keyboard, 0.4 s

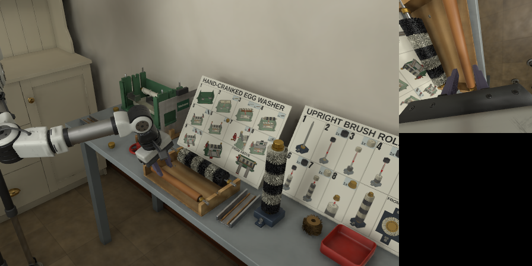R -119 658 928, 24 94 24, -67 34 -66, 34. Base. Camera 1529, 0 49 87, 100 0 0

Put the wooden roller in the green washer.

> d27 f36 s9 z8
